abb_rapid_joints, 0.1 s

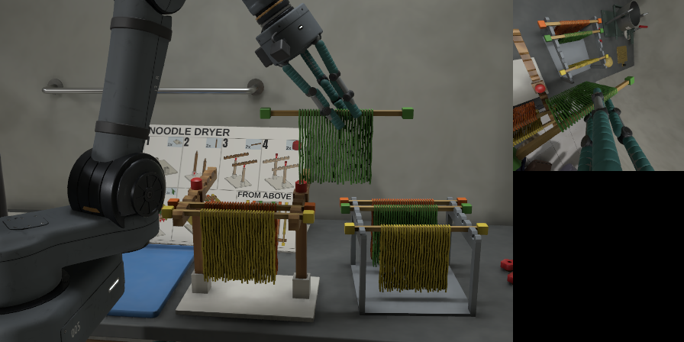R joints -42 -24 11 84 -57 84 -74, 478 414 376, 57 4 -82, 68 53 50, 24. Torso joints 750. Base. Camera 504 -713 581, -16 95 -26, 99 16 -2
MoveAbsJ [-42.0,-24.2,11.1,83.6,-56.6,83.5,-73.8], vmax, fine, tool0;
g_MoveTo 24.4;
Set_torso [749.6];
Set_base [0.0,0.0,0.0];

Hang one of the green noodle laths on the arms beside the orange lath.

MoveAbsJ [-46.6,-26.2,6.5,87.3,-60.2,90.2,-70.6], vmax, fine, tool0;
g_MoveTo 21.8;
Set_base [-0.1,0.0,0.0];
